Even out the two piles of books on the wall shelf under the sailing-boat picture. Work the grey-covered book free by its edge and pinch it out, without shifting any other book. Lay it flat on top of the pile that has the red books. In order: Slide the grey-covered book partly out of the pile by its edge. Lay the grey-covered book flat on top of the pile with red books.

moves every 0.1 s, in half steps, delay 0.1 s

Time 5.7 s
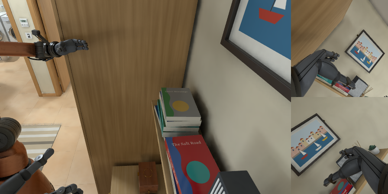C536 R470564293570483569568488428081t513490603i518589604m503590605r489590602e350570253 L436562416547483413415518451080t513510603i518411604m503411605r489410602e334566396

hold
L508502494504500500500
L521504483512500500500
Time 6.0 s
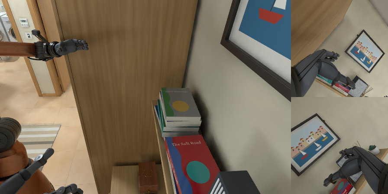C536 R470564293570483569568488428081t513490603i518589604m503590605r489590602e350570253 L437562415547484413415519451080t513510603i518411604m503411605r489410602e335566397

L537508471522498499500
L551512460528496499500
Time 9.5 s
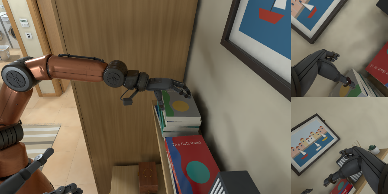C536 R470564293570483569568488428081t513490603i518589604m503590605r489590602e350570253 L534591369562579497421562504080t513510603i518411604m503411605r489410602e411575377

L572542493499478484500
L558536498500484488500
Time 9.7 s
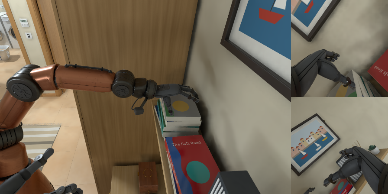C536 R470564293570483569568488428081t513490603i518589604m503590605r489590602e350570253 L541595369565576501424565498080t513510603i518411604m503410605r489410602e415578372

L539526513
L523520529
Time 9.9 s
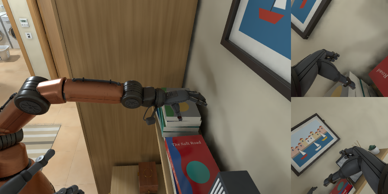C536 R471564292570483569568488428081t513490603i518589604m503590605r489590602e350570253 L547598368568573505427569494080t513510603i518411604m503410605r489410602e421584366

L510510542500500498500
L500502544
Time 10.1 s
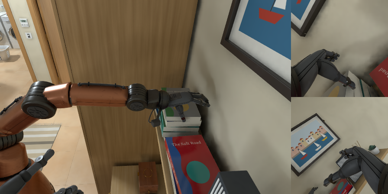C536 R470564292570483569568488428081t513490603i518589604m503590605r489590602e350570253 L550601371569572506428569493080t513510603i518411604m503410605r489410602e424587367

L498500546
L498498544502500500500t498500500
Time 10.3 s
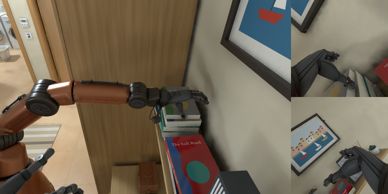C536 R470564293570483569568488428081t513490603i518589604m503590605r489590602e350570253 L551601376569572506428569493080t514510603i518411604m503410605r489410602e424587371

L498498546
L498498546
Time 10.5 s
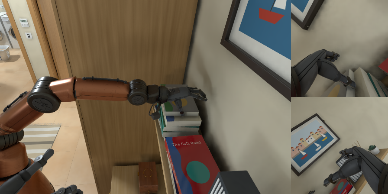C536 R470564292570483569568488428081t513490603i518589604m503590605r489590602e350570253 L550601380569572506428569493080t514511603i518411604m503410605r489410602e424586375

L498498544t497500500
L497498536
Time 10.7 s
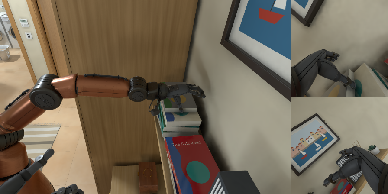C536 R470564293570483569568488428081t513490603i518589604m503590605r489590602e350570253 L550601385569572507428569493080t514510603i518411604m503410605r489410602e424586379

L497498520
hold
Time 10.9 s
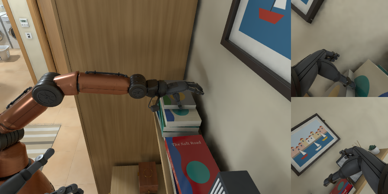C536 R470564293570483569568488428081t513490603i518589604m503590605r489590602e350570253 L550601390569572507428569493080t513511603i518411604m503410605r489410602e424586383

hold
hold
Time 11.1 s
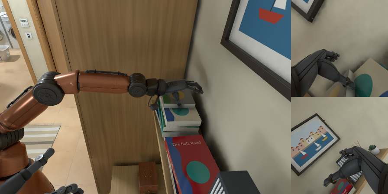C536 R470564293570483569568488428081t513490603i518589604m503590605r489590602e350570253 L550601390569572506428569494080t512510603i518411604m503410605r489410602e424586383

L492480498t500496501i500505501m500505500r500505500
L482464503500500496500t501496501
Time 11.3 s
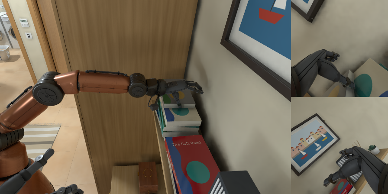C536 R470564293570483569568488428081t513490603i518589604m503590605r489590602e350570253 L550601390569572506428569494080t512510603i518411604m503410605r489410602e424586383

L467472521501502484500t501496501i500506501m500505500r500505500
L453490540501504474500t501493500i500505500m500505500r500505500
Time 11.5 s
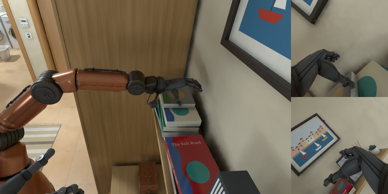C536 R471564293570483569568488428081t513490603i518589604m503590605r489590602e350570253 L549597390570571506429570494080t512508604i518415605m503414605r490414602e422584383

L446498552501504468500t500494500i500505500m500505500r500505500
L444500556503504466500t500495500i500504500m500505500r500505500e454478566
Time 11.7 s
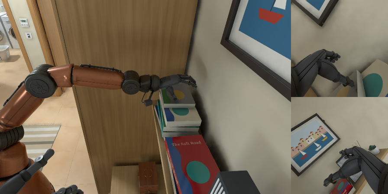C536 R470564292570483569568488428081t513490603i518589604m503590605r489590602e350570253 L544596395577564506436577495075t512505604i518418606m503416605r490416602e416579387

L446502556503506464500t500496500i500504500m500505500r500505500e462488563
L448502556503506464500t500495501i500502500m500501500r500506500
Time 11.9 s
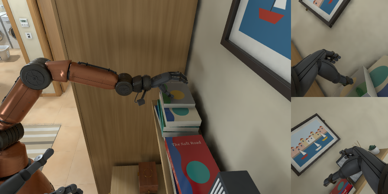C536 R470564293570483569568488428081t513490603i518589604m503590605r489590602e350570253 L536596403586550505450586497067t512501604i518421605m503420605r490420602e409576398

L446504554503506464500t501483500i500509500m500504500
L448508554501506466500t500495500i500504500m500505500r500505500
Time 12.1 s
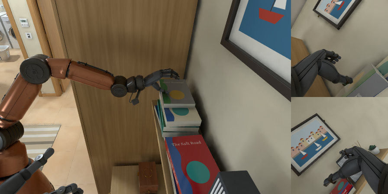C536 R470564293570483569568488428081t513490603i518589604m503590605r489590602e350570253 L531596409592538504462593498063t513498605i518423605m503422605r490424602e407576402

L450520554501506466500i500503500r500503500
L454536552501506464500t500500499i500502500m500502500r500503500
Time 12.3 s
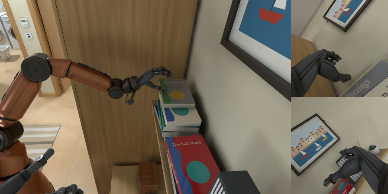C536 R470564293570483569568488428081t513490603i518589604m503590605r489590602e350570253 L526596413596529502471596499051t513490605i518428606m503424605r490425602e406577404

L460552546501506466500t500502500i500501500m500503500
L466560541501506468500i500499500m500501500
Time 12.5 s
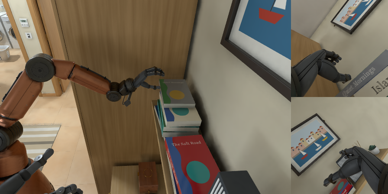C536 R470564293570483569568488428081t513490603i518589604m503590605r489590602e350570253 L521599419599515500485599500053t513492605i518428605m503426605r490427602e408579407

L473552531499504474500t500501500i500500499m500502500
L483534519499502482500i500501500
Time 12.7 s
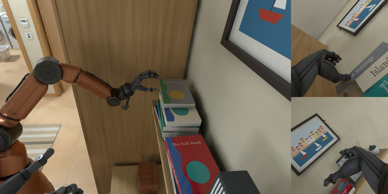C536 R470564293570483569568488428081t513490603i518589604m503590605r489590602e350570253 L516607424600501498499600500052t513493605i518428605m503428605r490428602e413587412

L490516508i500501500
L496506502500500496500m500501500
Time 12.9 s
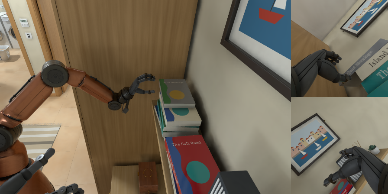C536 R470564293570483569568488428081t513490603i518589604m503590605r489590602e350570253 L515610426600496497504600500051t513492604i518429605m504428605r490428602e415589413

hold
hold
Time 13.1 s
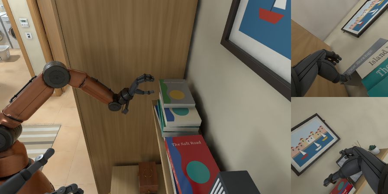C536 R470564293570483569568488428081t513490603i518589604m503590605r489590602e350569253 L514610426600495497505600500051t513492604i518429605m504428605r490428602e415589413

hold
hold
L516500501t500499500r500502500
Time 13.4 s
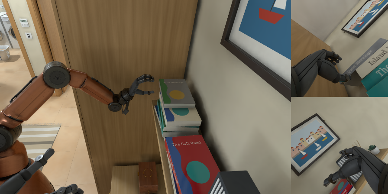C536 R470564293570483569568488428081t513490603i518589604m503590605r489590602e350569253 L514610426600494497506600500051t513492604i518429605m504429605r490428602e415589413

L534500501t500493500i500503500m500502500r500504500
L544504500t500496500i500504500m500504500r500504500
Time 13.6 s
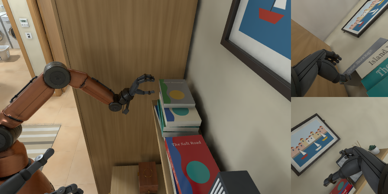C536 R470564293570483569568488428081t513490603i518589604m503590605r489590602e350569253 L516610426600494497506600500051t513492604i518429605m504429605r490428602e416590413

L544502500t500492500i500505500m500503500r500505500
L540500500t500498500i500504500m500504500
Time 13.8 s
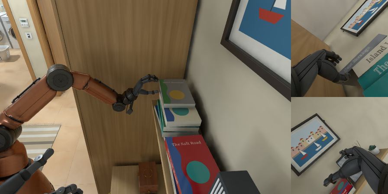C536 R470564293570483569568488428081t513490603i518589604m503590605r489590602e350570253 L522611426600495497505600500044t513488604i517432605m504431605r490432602e420595412

L534498501t500494500i500503500m500502500r500505500
L530500501t501485497i500509499m500505499
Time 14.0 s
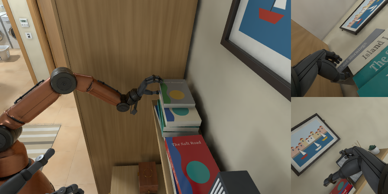C536 R471564293570483569568488428081t513490603i518589604m503590605r489590602e350569253 L526611426600494497506600500040t513486604i517434605m504432605r490434602e421596412

L526500501t500497500i500503500m500501500
L516500499t500488497i500509499m500506499
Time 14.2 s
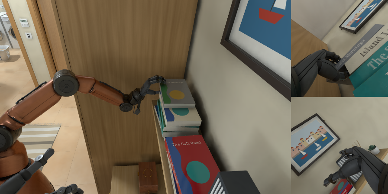C536 R470564293570483569568488428081t513490603i518589604m503590605r489590602e350570253 L530611426600494497506600500029t513479604i517438605m504435605r490437602e424600411

L504498500t499507501i500498500m500502500
Lt499507501
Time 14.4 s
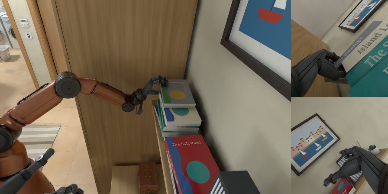C536 R470564293570483569568488428081t513490603i518589604m503590605r489590602e350570253 L531611426600495497505600500028t513479604i517440605m504436605r490437602e425600411

Lt499506502i500503501m500504501r500505500
Lt500502500i500504500
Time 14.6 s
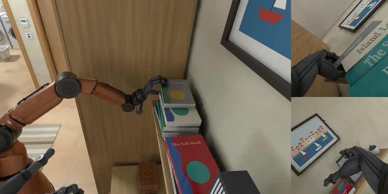C536 R470564293570483569568488428081t513490603i518589604m503590605r489590602e350569253 L531611426600494497506600500032t512483604i517439605m504438605r490437602e425600411

Lm500504500r500505500
Li500506500m500506500r500505500
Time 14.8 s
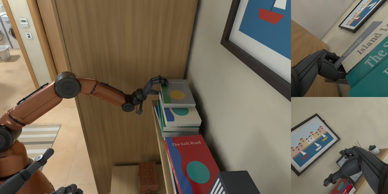C536 R470564293570483569568488428081t513490603i518589604m503590605r489590602e350569253 L531611426600494497506600500030t512484605i517442606m504440605r490440602e425600411

Li500504500m500506500r500505500
Li500504500r500505500
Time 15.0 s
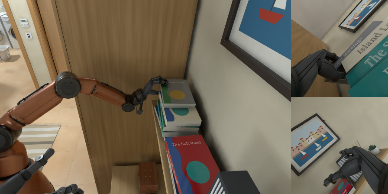C536 R470564293570483569568488428081t513490603i518589604m503590605r489590602e350569253 L531611426600495497505600500026t512483604i517445605m504444605r490444602e425600411

Li500505500m500506500r500505500
Li500505500m500506500r500505500
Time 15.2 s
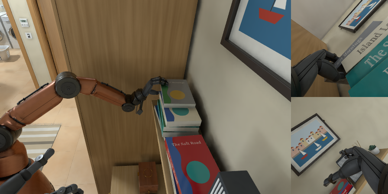C536 R470564293570483569568488428081t513490603i518589604m503590605r489590602e350569253 L531611426600494497506600500024t512483604i517447605m504447606r490446602e425600411

Lt500499500i500501499m500501499r500506500
Lt501492499i500503498m500502498r500502499
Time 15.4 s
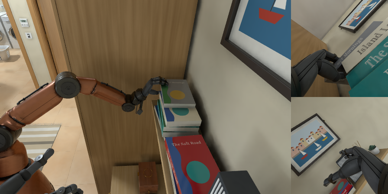C536 R470564293570483569568488428081t513490603i518589604m503590605r489590602e350569253 L531610426600494497506600500021t512483604i518449606m504449606r490449603e425600411

Lt502482496i500508496m500504497r500504499
Lt503473491i499514494m500507496r500506498
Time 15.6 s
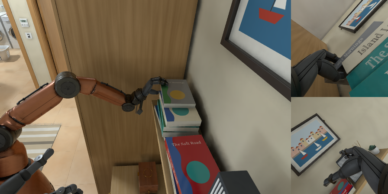C536 R470564293570483569568488428081t513490603i518589604m503590605r489590602e350569253 L531610426600494497506600500020t513482604i518449605m504449605r489449603e425600411

Lt502474490i499515494m500508496r501506498
Lt502474491i499516494m500509497r501506498
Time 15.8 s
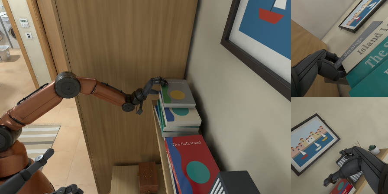C536 R470564293570483569568488428081t513490603i518589604m503590605r489590602e350569253 L531610426600494497506600500017t513479604i518449604m503449605r489449603e425600411

Lr501506498
Li500517494m501509497
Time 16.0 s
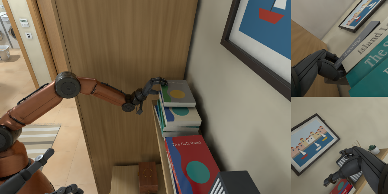C536 R470564293570483569568488428081t513490603i518589604m503590605r489590602e350569253 L531611426600494497506600500016t513478604i517449605m503449605r490450603e425600411

Lt502474490
L500496498
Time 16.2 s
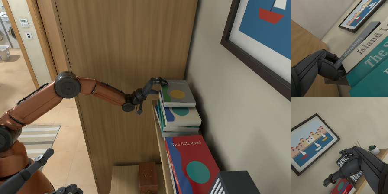C536 R470564293570483569568488428081t513490603i518589604m503590605r489590602e350569253 L531610426600494497506600500016t513478604i518450605m504450605r489450603e425600411

L500480494
L500460490
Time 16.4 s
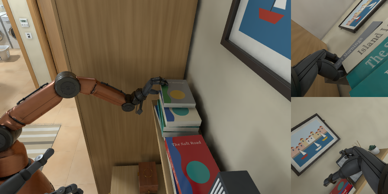C536 R470564293570483569568488428081t513490603i518589604m503590605r489590602e350569253 L531610426600495497505600500016t513479604i518451605m504450605r489450603e424600411

L497444482
L493442472t503471489i499513494
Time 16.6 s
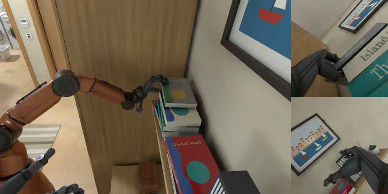C536 R471564293570483569568488428081t513490603i518589604m503590605r489590602e350570253 L531605425600495497505600500016t512480604i518452605m504451605r489450603e423598411

L490462444
L489484416498498498500
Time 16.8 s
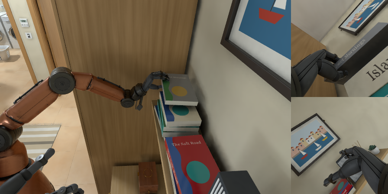C536 R470564293570483569568488428081t513490603i518589604m503590605r489590602e350569253 L530599419600495497505600500016t511480604i519452605m504451605r489450603e420592408

L488498398
L488500392500498498500
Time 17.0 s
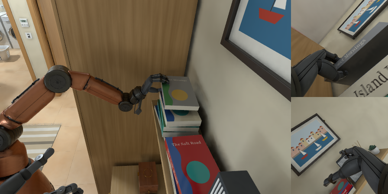C536 R470564293570483569568488428081t513490603i518589604m503590605r489590602e350569253 L529599411600495498505600500016t511480604i519452605m504450605r489449603e420590406

L488500392500496500500
L486500392498496500500t505471489r501507497
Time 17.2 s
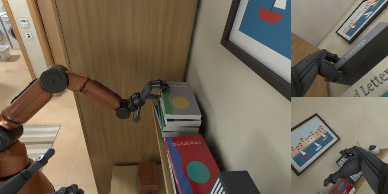C536 R471564293570483569568488428081t513490603i518589604m503590605r489590602e350569253 L528600399600495499505600500016t511480604i519452605m504450605r489449603e419587402

L486500394498496498500
L486500392
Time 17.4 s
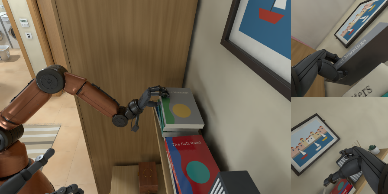C536 R470564293570483569568488428081t513490603i518589604m503590605r489590602e350569253 L526600387600495501505600500016t511480604i519452605m504450605r490449603e419585398

L486500392500498498500
L488502392500496498500t506471489e510498446
